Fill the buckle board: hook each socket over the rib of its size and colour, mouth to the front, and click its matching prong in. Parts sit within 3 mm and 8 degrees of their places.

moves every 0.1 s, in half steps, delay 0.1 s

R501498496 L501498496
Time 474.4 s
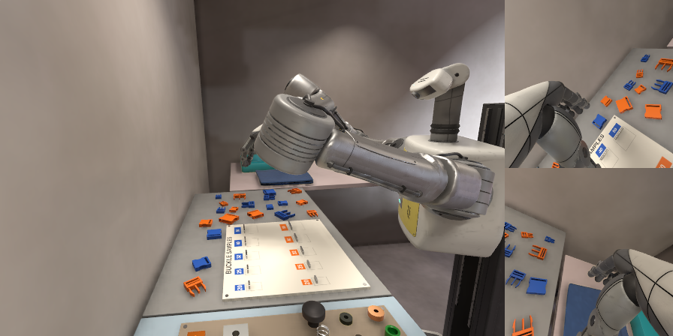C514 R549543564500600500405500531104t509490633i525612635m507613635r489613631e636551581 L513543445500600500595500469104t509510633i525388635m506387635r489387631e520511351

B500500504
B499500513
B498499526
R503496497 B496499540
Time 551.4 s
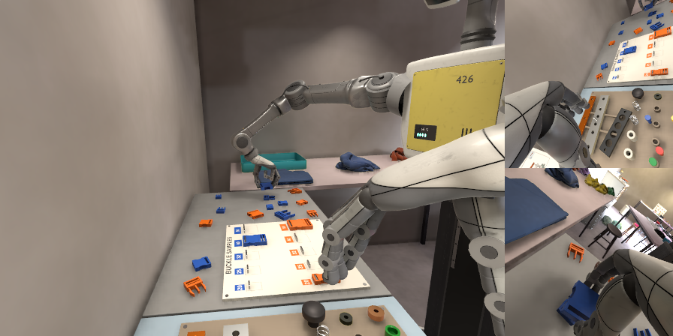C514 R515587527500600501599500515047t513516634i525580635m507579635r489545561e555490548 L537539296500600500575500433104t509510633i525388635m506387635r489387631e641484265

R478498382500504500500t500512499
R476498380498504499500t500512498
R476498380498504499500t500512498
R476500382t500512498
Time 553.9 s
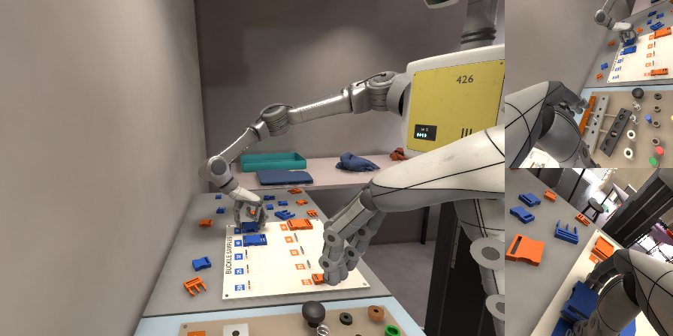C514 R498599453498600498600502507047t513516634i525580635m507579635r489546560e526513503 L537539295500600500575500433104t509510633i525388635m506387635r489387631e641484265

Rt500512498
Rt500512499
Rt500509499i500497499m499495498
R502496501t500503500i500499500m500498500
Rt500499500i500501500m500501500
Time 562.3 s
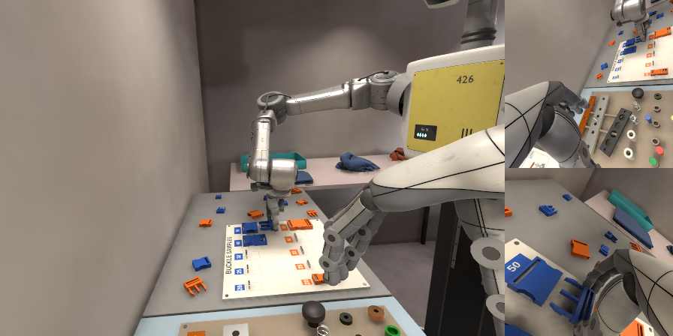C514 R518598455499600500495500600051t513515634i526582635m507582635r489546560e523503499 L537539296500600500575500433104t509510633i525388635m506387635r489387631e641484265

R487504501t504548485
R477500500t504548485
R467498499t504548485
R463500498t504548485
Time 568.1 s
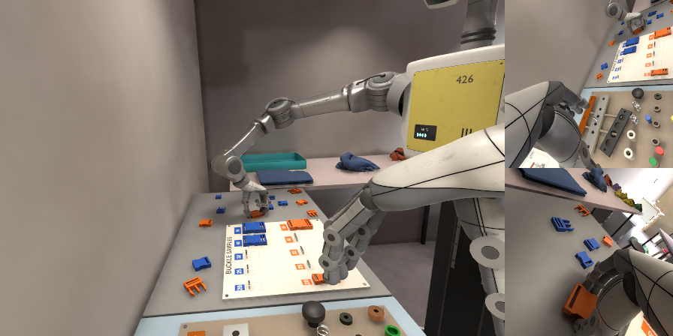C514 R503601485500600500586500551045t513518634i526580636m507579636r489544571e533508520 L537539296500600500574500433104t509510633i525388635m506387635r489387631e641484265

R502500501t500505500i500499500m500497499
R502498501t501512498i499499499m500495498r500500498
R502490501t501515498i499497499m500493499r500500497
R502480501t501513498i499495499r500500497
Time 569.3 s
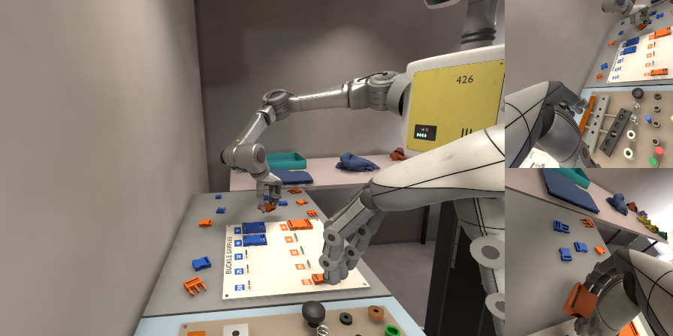C514 R516588466499600500558501582042t514520634i525577635m507578635r489545562e529500515 L537539296500600500575500433104t509510633i525388635m506387635r489387631e641484265

R577510398501436498500t500511499r500501499
R574518400501436498500t500512498r500501499e468514380
R567524410499442498500t500512498e474504379
R557524426498452499500t500512498e487512395
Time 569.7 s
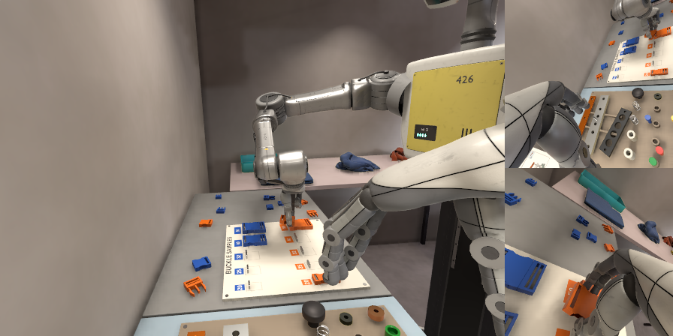C514 R532591444500600500513500599042t514520634i525577635m507578635r489546560e522503494 L537539296500600500574500433104t509510633i525388635m506387635r489387631e641484265

R540520453500468500500t500512498e495520432
R521514477500484500500t500512498e499516465
R508508494t500512498e500506485
Rt500512498
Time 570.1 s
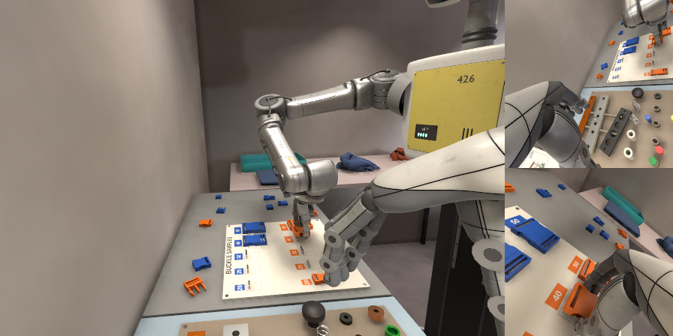C514 R539595435500600500493500600042t514520634i525577635m507578635r489546560e520506478 L537539295500600500574500433104t509510633i525388635m506387635r489387631e641484265

R501498502498500499500t500512498
Rt500512498
Rt500512498
R501502502503500495500t500512498
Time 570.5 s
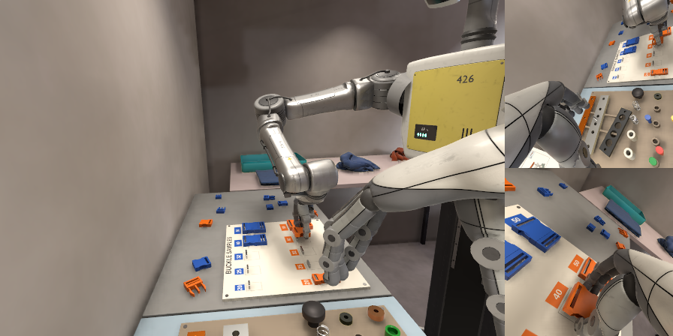C514 R539595434500600500493500600042t514520634i525577635m507578635r489546560e520506478 L537539295500600500574500433104t509510633i525388635m506387635r489387631e641484265

R501504504506498491500t500512498
R501506504t500512498
R501504502t500512498i500496500
R501506502t500512498
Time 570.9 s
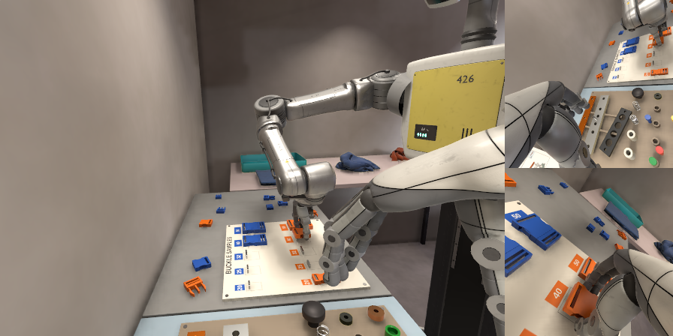C514 R539596435504600503492498600042t514520634i525577635m507578635r489546560e520507477 L537539295500600500575500433104t509510633i525388635m506387635r489387631e641484265

R501508502t500511498
R501510502t500511498
R502510501t500511498
R502506501t500512498
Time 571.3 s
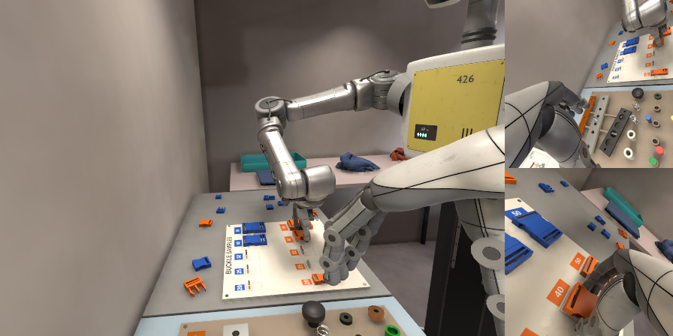C514 R539599435504600503492498600042t514520634i526577636m507578635r489546560e520508476 L537539295500600500574500433104t509510633i525388635m506387635r489387631e641484265

Rt500511498m499492498
Rt500511499
Rt500511499
Rt500508499i500497499m500494498
Rt500503500i500499500m500498500
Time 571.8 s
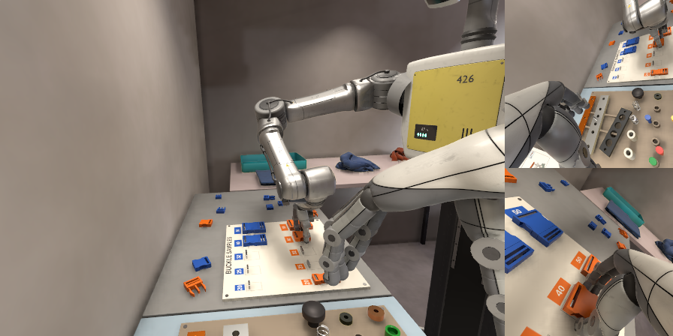C514 R539599435504600503492498600042t514520634i526578636m506578635r489546560e520508476 L537539295500600500574500433104t509510633i525388635m506387635r489387631e641484265

R501498502t500500499i500501500m500501500
Rt500499500
Ri500501500
Rt500499500m500501500
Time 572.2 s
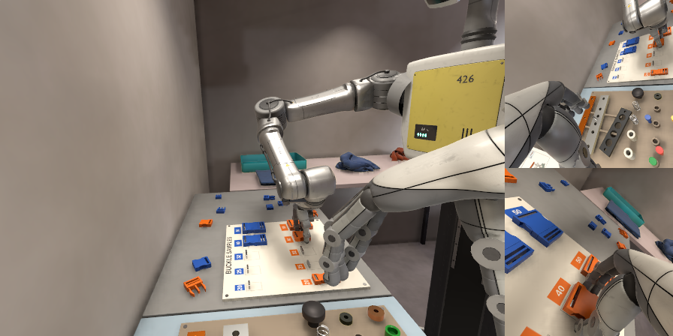C514 R539599435504600502492498600045t513518634i526579636m506580636r489546560e520508476 L537539295500600500575500433104t509510633i525388635m506387635r489387631e641484265

R501496502t500497500i500503500m500503500
R501494502t499494500i500508500m500508500r500499503
R501492502t499492500i500510500m500510500r500499506
R501486502t498490500i500511500m500510500r500499506
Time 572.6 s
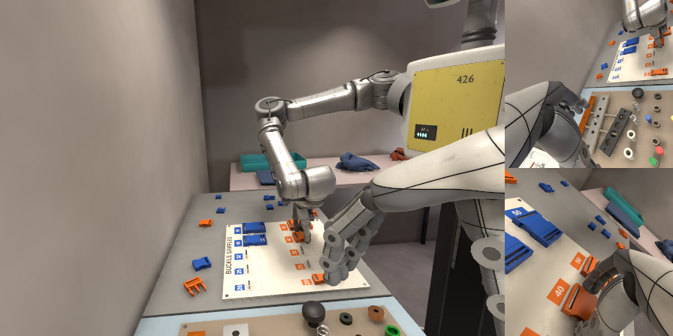C514 R539598435504600503492498600055t513514634i526585636m506586636r489546562e520508476 L537539295500600500574500433104t509510633i525388635m506387635r489387631e641484265

R501480502t499494500r500499506
R501472504t500498500r500499505e495468495
R503464513r500499504e494454498
R506460539500498500500r500499502e496448524
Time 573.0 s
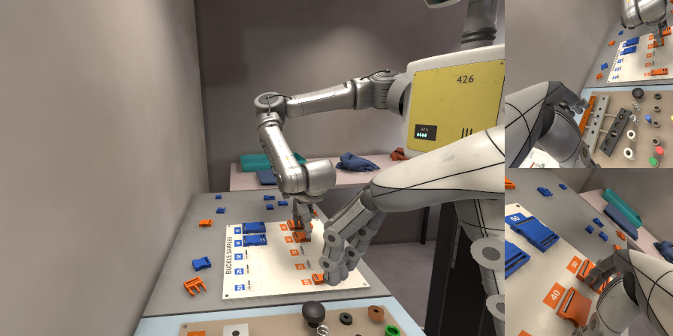C514 R539593435504600502492498600070t511507634i526594636m507594636r489544570e520504476 L537539295500600500574500433104t509510633i525388635m506387635r489387631e641484265

R509462569500494500500e502458556
R511472598500492500500e508466587
R514484618500490500500e514466601
R518494627500490500500e524470606
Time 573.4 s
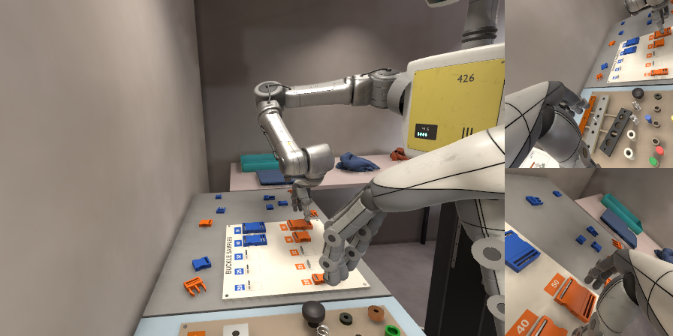C514 R541587451503600502487498599070t512507634i526594636m507594636r489543571e520494488 L537539295500600500574500433104t509510633i525388635m506387635r489387631e641484265

R517496629500490500500e533466608
R517500629500490500500e544470613
R517500631501488502500e555470618
R517498631501490502500e569468620
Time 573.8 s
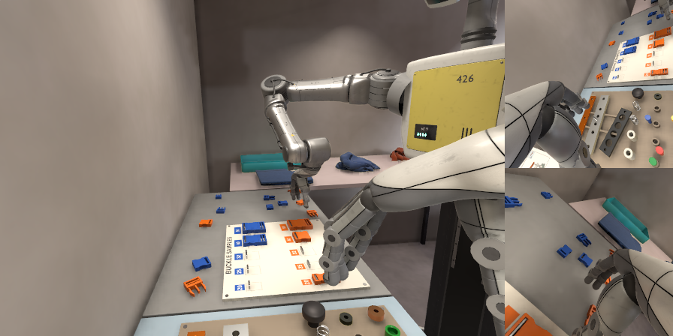C514 R545586479503600501479500598070t512507634i526594636m506594636r489543571e527487512 L537539295500600500575500433104t509510633i525388635m506387635r489387631e641484265

R517498631499490502500e586462620
R517498631499490502500
R517500629501490502500
R517500629502490501500
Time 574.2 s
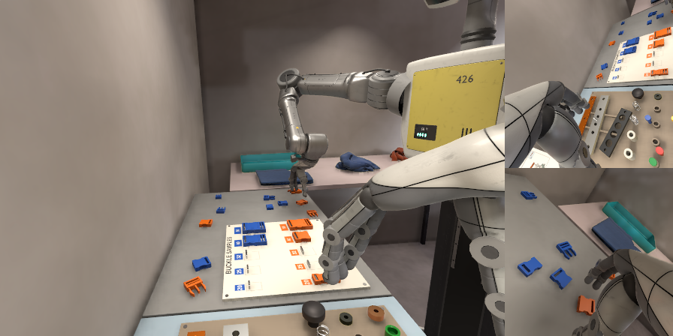C514 R548586506502600500471500596070t512507634i526594636m506594636r489543571e547479539 L537539296500600500575500433104t509510633i525388635m506387635r489387631e641484265

R517502629502490501500
R517512629499490502500
R516522626499490502500
R515526616499490502500
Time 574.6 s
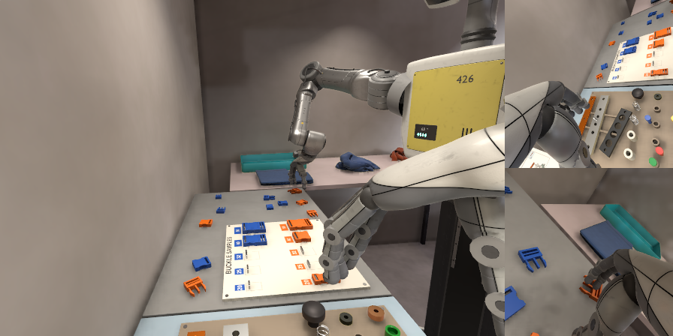C514 R552589534501600500464501593070t512507634i526594636m506594636r489543571e575471557 L537539296500600500575500433104t509510633i525388635m506387635r489387631e641484265

R512526596499492502500
R508522564501494502500
R504516532
R501506511
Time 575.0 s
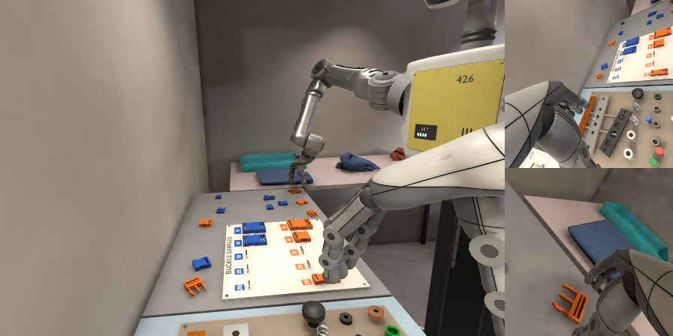C514 R554594552501600500458501591070t512508634i526594636m506594636r489543571e588468561 L537538296500600500575500433104t509510633i525388635m506387635r489387631e641484265

hold
hold
hold
R502500501
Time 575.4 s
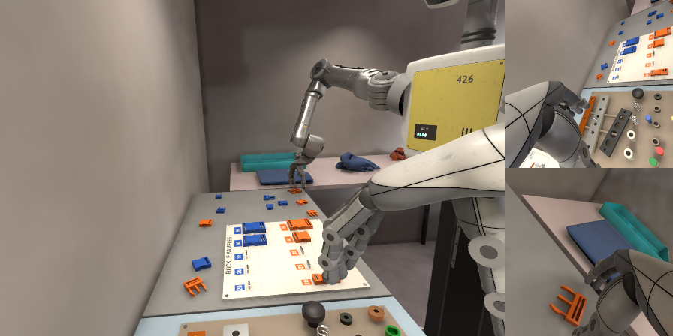C514 R554595552500600500459500591070t512508634i526594636m506594636r489543571e588468561 L537539296500600500574500433104t509510633i525388635m506387635r489387631e641484265

hold
R502506501t501503500i500498500m500496500
R501516498t501505500i500496500m500495500
R501522498m500495500
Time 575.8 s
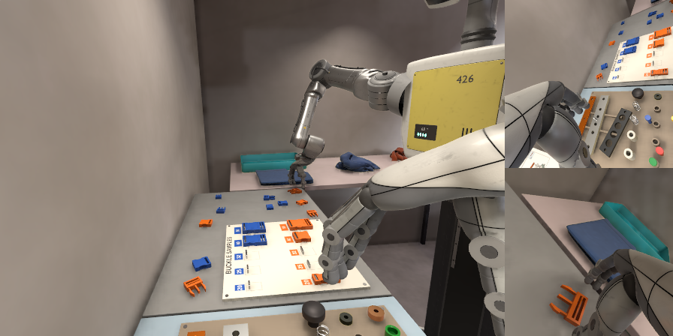C514 R554596552500600500459500591067t512509634i526593636m506591636r489543571e587468561 L537539296500600500574500433104t509510633i525388635m506387635r489387631e641484265

R500520500t501504500i500496500m500495500
R502516501t501504500i500496500m500494500e484514498
R502512501t501504500i500495500m500494500
R504508499t501504500i500495499m500494499
